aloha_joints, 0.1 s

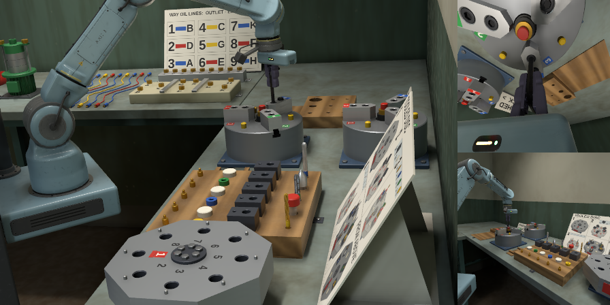R joints 2 38 -19 77 -9 79 -64, 634 -129 183, 2 0 -100, -33 95 0, 7. Torso joints 458. Base. Camera -163 -1643 622, 37 86 -35, 90 -42 -9
[0.027, 0.657, -0.337, 1.343, -0.156, 1.373, -1.109, 0.10, 0.458, 0.000, 0.000, 0.000]

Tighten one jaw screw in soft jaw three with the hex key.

[-0.046, 0.687, -0.473, 1.326, -0.086, 1.410, -0.703, 0.00, 0.458, 0.000, 0.000, 0.000]
